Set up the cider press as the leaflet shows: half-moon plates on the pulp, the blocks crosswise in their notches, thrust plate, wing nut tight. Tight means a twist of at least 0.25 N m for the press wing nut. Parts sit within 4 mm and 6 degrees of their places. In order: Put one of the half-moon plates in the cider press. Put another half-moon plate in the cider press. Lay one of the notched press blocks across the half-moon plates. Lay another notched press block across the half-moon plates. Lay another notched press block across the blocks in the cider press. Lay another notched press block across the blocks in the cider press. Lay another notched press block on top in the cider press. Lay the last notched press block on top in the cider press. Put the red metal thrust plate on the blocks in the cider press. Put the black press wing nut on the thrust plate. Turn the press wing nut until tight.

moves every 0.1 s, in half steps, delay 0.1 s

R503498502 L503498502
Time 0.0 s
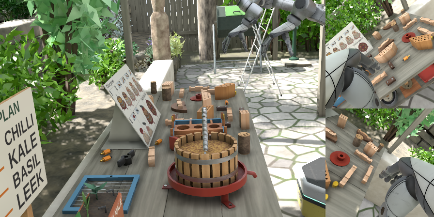C515 R603584814500600500401500517104t509490633i525612635m507613635r489613631e666520888 L632573707500600500599500483104t509510633i525388635m506387635r489387631e713559644

R500500520
R498506546497504500500
R493512582496506502500
R490516610494508501500
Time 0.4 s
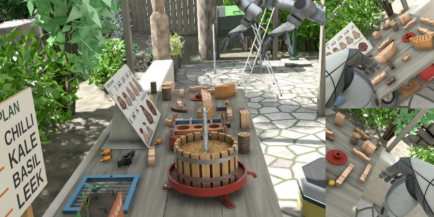C515 R602586822500600499402500519104t509490633i525612635m507613635r489613631e668521895 L632574707500600500599500483104t509510633i525388635m506387635r489387631e713559644

R489520629494508501500 L503496502
R487522635494510501500
R487522638494510501500
R487520638494510501500
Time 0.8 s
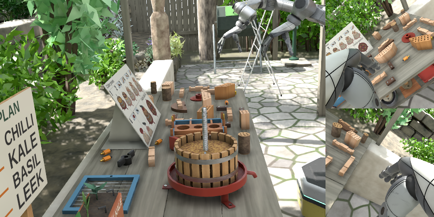C515 R599590849499600495403500525104t509490633i525612635m507613635r489613631e679526913 L632573707500600500599500483104t509510633i525388635m506387635r489387631e713559644

R487522638496510502500
R488522636496510502500
R488522636493510502500
R487520638493510502500
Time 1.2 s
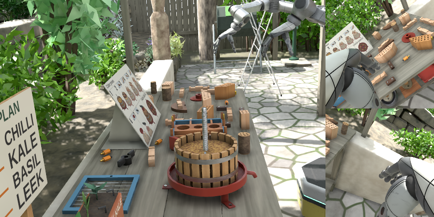C515 R596595877498600491405500531104t509490633i525612635m507613635r489613631e690531927 L632573707500600500599500483104t509510633i525388635m506387635r489387631e713559644

R487522638495510504500e543524540
R487522635495510504500e534522531
R487522635495510504500
R488522636495510504500
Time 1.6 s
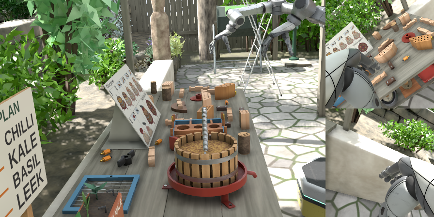C515 R593600904495599487407501538104t509490633i525612635m507613635r489613631e699536934 L632573707500600500599500483104t509510633i525388635m506387635r489387631e713559644

R489522634495510504500
R489520629495510504500
R490518610498508503500
R492512584498506503500
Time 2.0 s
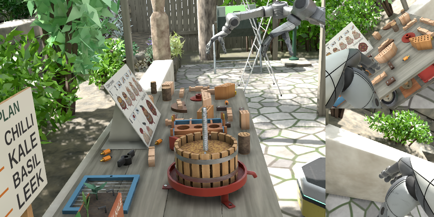C515 R590604928494599484410501543104t509490633i525612635m506613635r489613631e702542937 L632573708500600500599500483104t509510633i525388635m506387635r489387631e713559644

R496506549
hold
R502498501502502501500
hold
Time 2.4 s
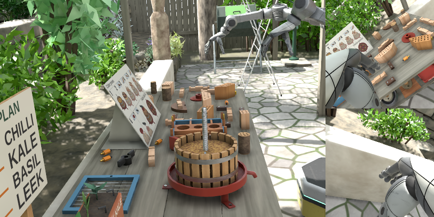C515 R589605937492598483410501545104t509490633i525612635m507613635r489613631e702545938 L632573708500600500599500483104t509510633i525388635m506387635r489387631e713559644

hold
hold
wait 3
R504496498
hold
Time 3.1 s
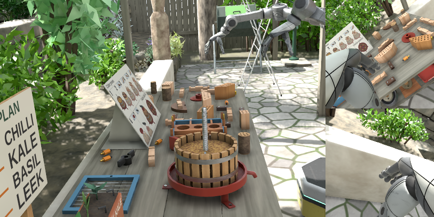C515 R589605937492598484411500545104t509490633i525612635m507613635r489613631e703545938 L632573707500600500599500483104t509510633i525388635m506387635r489387631e713559644

hold
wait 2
B503504502
B509510505
B515518509
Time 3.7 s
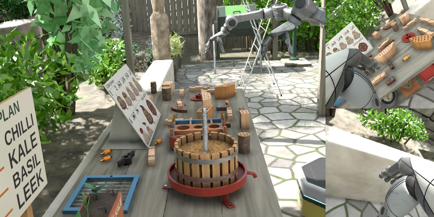C515 R588605936492598484411500545104t509490633i525612635m506613635r489613631e700545936 L632573707500600500599500483104t509510633i525388635m506387635r489387631e712559642

B521525512
B526532515
B531538518
B535543521
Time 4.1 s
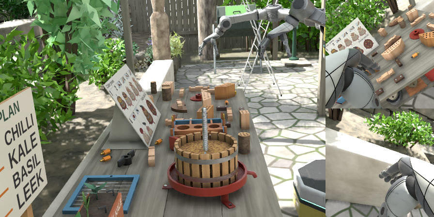C515 R572605919493598483409500542104t509490633i525612635m507613635r489613631e682545922 L623573692500600500599500487104t509510633i525388635m506387635r489387631e707559630

B538547523
R501498498 B541552525
B544555527
B546557528
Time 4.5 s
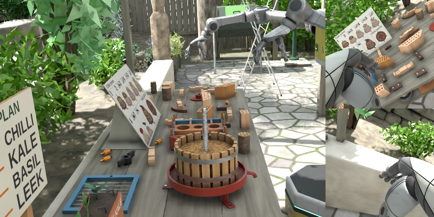C515 R549605894494598483407500536104t509490633i525612635m507613635r489613631e661545906 L613573670500600500600500493104t509510633i525388635m506387635r489387631e701559614

B547558528
B546558528
B545556528
B544555527
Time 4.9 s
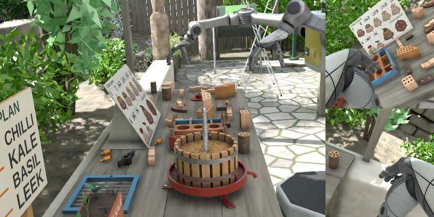C515 R515605851495598483404500528104t509490633i525612635m507613635r489613631e623545869 L600573634500600500600500502104t509510633i525388635m506387635r489387631e691559583

B542552525
B539548523
B535543521
B531537518
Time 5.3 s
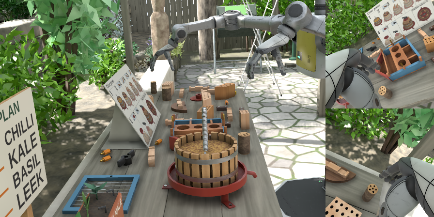C515 R492605815497598483402500521104t509490633i525612635m507613635r489613631e599545843 L592573604500600500600500509104t509510633i525388635m506387635r489387631e687559562

B525531515
B520525512
B515518509
B509510505
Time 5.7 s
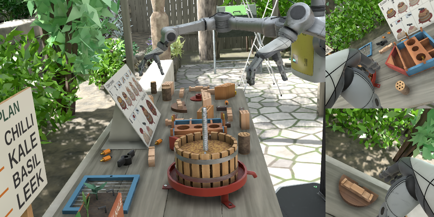C515 R480605794497598483401500517104t509490633i525612635m507613635r489613631e587545827 L588573587500600500599500513104t509510633i525388635m506387635r489387631e685559550

hold
hold
hold
hold
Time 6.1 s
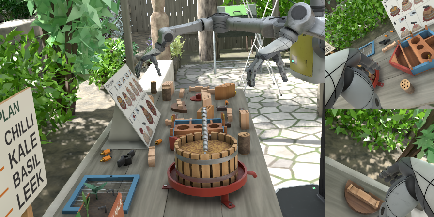C515 R479605791497598482401500516104t509490633i525612635m507613635r489613631e586545826 L588573585500600500599500513104t509510633i525388635m506387635r489387631e684559549

hold
hold
hold
hold
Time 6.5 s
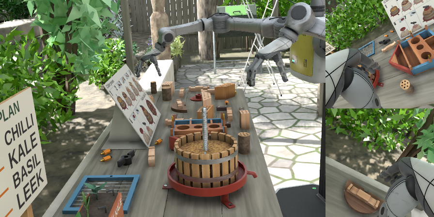C515 R478605791497598482401500516104t509490633i525612635m507613635r489613631e586545826 L587573585500600500599500513104t509510633i525388635m506387635r489387631e684559549

hold
Lr500505501
Lr499529498
Li501500500r499563474
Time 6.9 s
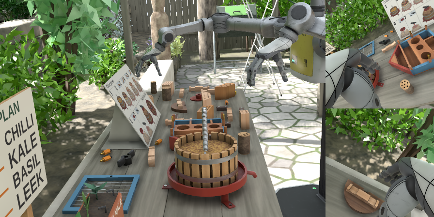C515 R478605791497598482401500516104t509490633i525612635m507613635r489613631e586545826 L588573585500600500599500513104t509510633i525388635m506387635r489390632e684559549

Lr500561447
Lr506534449
Lr503507469
Lr500499489
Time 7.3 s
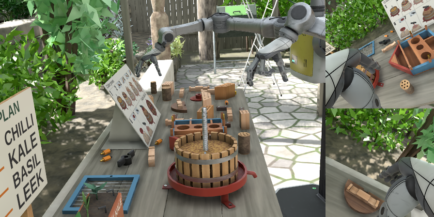C515 R479605791497598482401500516104t509490633i525612635m507613635r489613631e586545826 L588573585500600500599500513104t509510633i526388635m506387635r490457579e684559549

Lr499500495
Lr499500497
Rr500495501
Rr499471498
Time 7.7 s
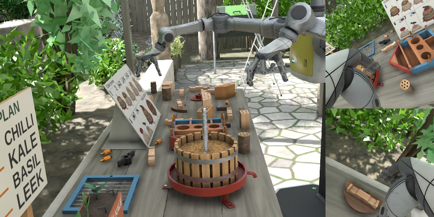C515 R478605791497598482401500516104t509490633i525612635m507613635r489613631e586545826 L588573585500600500599500513104t509510633i526388635m506387635r489457572e684559549

Ri501500500r499437474
Rr501439447
Rr505468448
Rr502494470
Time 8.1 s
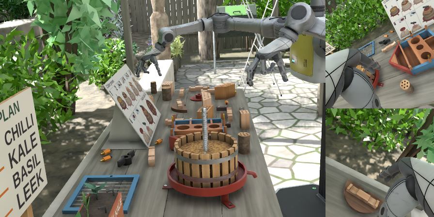C515 R478605791497598482401500516104t509490633i526612635m507613635r488550605e586545826 L588573585500600500599500513104t509510633i526388635m506387635r489457571e684559549

Rr500499491
Rr500499495
R495502504500502500500t501505501i500497501m500497500 L495500506t501495501i500503501m500503500
R479512512497506500500t501508501i500493501m500494500 L478504523502500501500t501492501i500507501m500506500
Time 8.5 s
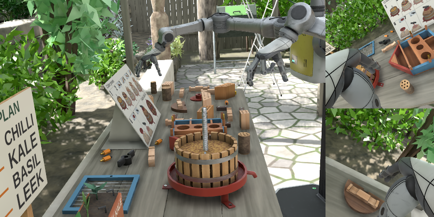C515 R478605791497598482401500516104t509490633i526612635m507613635r489543573e586545826 L588573585500600500599500513104t509510633i526388635m506388635r489457571e684558549

R465520516494508501500t502510500i500490500m500491500 L460510540503502500500t502490500i500510500m500509500
R465522516493508502500t502510500i500490499m500490500 L449514554504502501500t502490500i500510500m500510500
R471518516496508502500t502510500i500491499m500489500 L448514556t502490500i500509499m500511500e442456501
R480512513496508502500t502510500i500491500m500489500 L444514561505500504500t502490500i500509500m500511500e404534498
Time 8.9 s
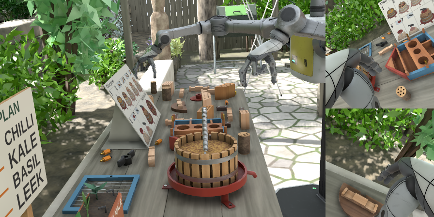C515 R472608793496598479402501521084t511501634i526601635m506603635r489543572e583549822 L580576592501600501599499513084t511499634i526399636m506397635r489457571e679547549

Rt502510500i500490500m500489500 L431520579508502503500t502490500i500510500m500511500e359586505
R499498502t502510500i500490500m500489500 L419524595508504503500t502489500i500510500m500511500e339592522
Rt502510500i500490500m500489500 L418526603506504502500t502490500i500511500m500511500e342582537
Rt501509500m500490500 L421524606506504502500t501491500i500510500m500510500
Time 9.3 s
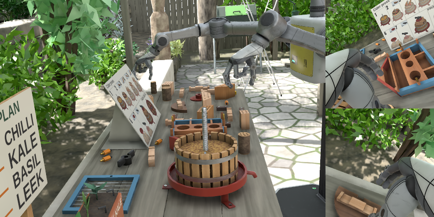C515 R470610795495597478403500524059t513514634i526589635m506589635r489543572e581551820 L566580607500600505599499512059t513486634i526411636m506411635r489457571e655558551

Rt500505500m500497500r500500499 L427524608508504503500t500495499i500503499m500503499e370552557
Rt500498500m501500500r500500499 L431526606508502503500t500502500i500501500m501500500e384538561
Rt500499500i500497500m500498500r500501500 L434528608508502503500t500501500i500502500m500502500
Rt500503500i500498500m500498500r500500501 L436528609508502503500t500497500i500502500m500502500
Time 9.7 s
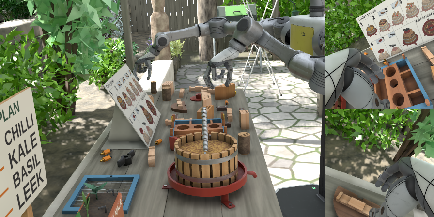C515 R470610795495597478403500524046t514520634i526582635m507582635r489543571e581551821 L549586632500600510600499509045t514480634i526419635m507418635r489457571e622570565

Rt501517497i499492499m500492498r500500498 L439528612508504503500t501482497i499508499m500508498r500500498
Rt500501500i500498500m500499500r500499500 L443528612508502503500t500499500i500501500m500501500r500500501
Rt500497500 L448528613508502503500t499503501r500500501
Rt499493501r500500501 L451528616508502503500r500500501
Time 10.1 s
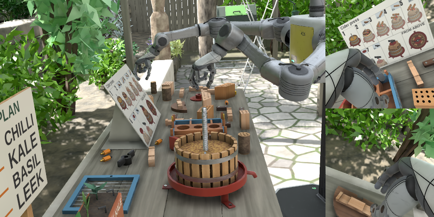C515 R469610795495597478403500524033t515527633i525577635m507577635r489543570e581551821 L536592656500599514600499507032t515472633i525423635m507423634r489457571e604577582

L455528616508504503500
L459528619509502502500e443522592
L463528620509502502500e449518594
L467530620509502502500e455518596
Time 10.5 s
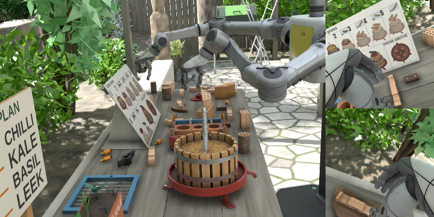C515 R469610795495597478403500524039t514523634i526578635m507579635r489543571e581551821 L526597681500598519600499505039t514477634i526422635m507422635r489457571e592581602

L472528621508502503500
L476528622508502503500
L479528624510502503500
L483530622509502502500
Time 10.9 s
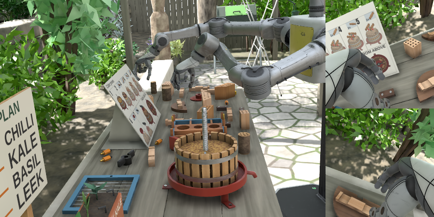C515 R469610795495597478403500524039t514523634i526578635m507579635r489543571e581551821 L520603706500597523600499503039t514477634i526422635m507421635r489457571e585584623

L487526618509502502500e484508598
L492524604508502503500e491506586
L496518579508500503500e497508568
L499512552e500506547
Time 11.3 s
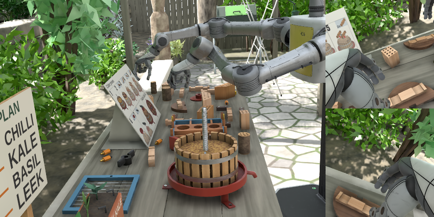C515 R469610796495597478403500524039t514523634i526578635m507579635r489543571e581551821 L518609730500596527600500501039t514477634i526422635m507422635r489457571e582584640

L499504522
hold
hold
L502500497
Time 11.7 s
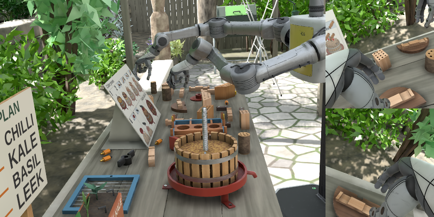C515 R469610795495597478403500524039t514523634i526578635m507579635r489543571e581551821 L517610735499596529600500502039t514477634i526422635m507422635r489457571e582585643

hold
hold
R502496497 L505498496
hold
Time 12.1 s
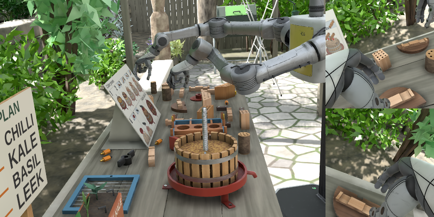C515 R469610795495597478403500524039t514523634i526578635m507579635r489543571e581551821 L517610735499596529600500502039t514477634i526422635m507422635r489457571e582585643

R504496495
hold
R504496498
hold
R501512496 L501512496
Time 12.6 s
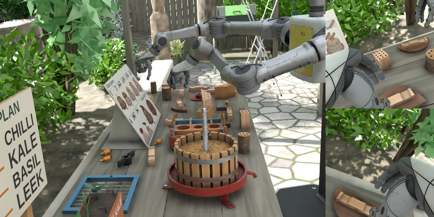C515 R469610795495597478403500524039t514523634i526578635m507579635r489543571e581551821 L518610735499596529600500502039t514477634i526422635m507422635r489457571e582585643

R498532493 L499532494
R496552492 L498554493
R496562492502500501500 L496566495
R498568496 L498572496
